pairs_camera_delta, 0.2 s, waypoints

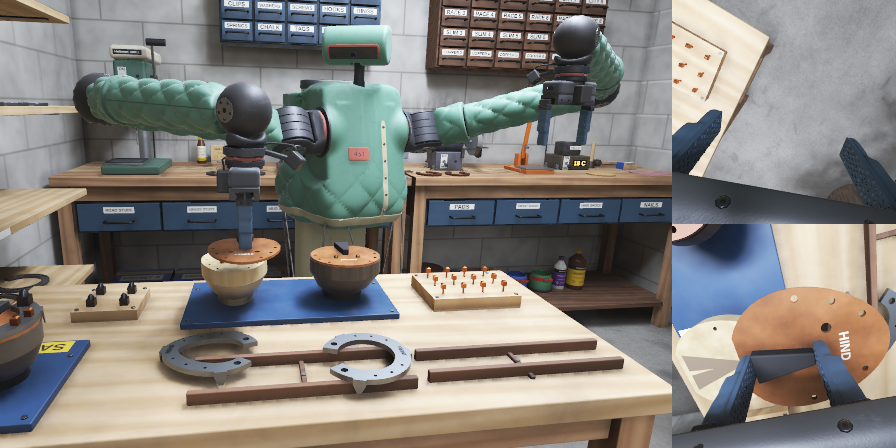R -153 21 812, -3 97 24, 16 24 -96, 53. L 495 -184 1047, -2 97 24, 90 -8 42, 110. Base. Camera 1198, 2 -97 -24

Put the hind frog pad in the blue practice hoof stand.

R: position x=-20 y=-1 z=+49 rotation rx=+0.2 ry=+0.0 rz=+0.0 grip=-7 | L: position x=-1 y=-1 z=+1 | base forward=+0 left=+0 turn_left=+0.0
